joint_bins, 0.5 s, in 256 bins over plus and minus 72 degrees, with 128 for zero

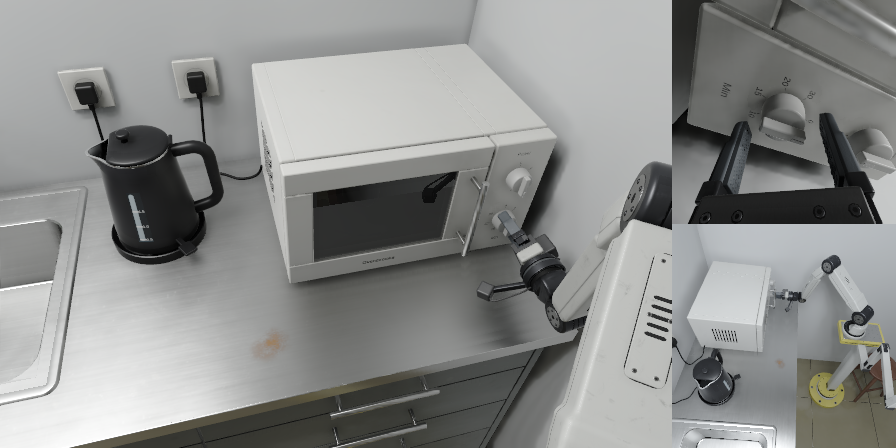R joints 40 53 110 -41 -77 69, 603 -253 98, 100 1 0, 0 53 85, 58. Camera 70 226 724, 69 -19 -70, -25 -97 2

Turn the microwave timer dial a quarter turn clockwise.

126 129 124 130 130 129 216
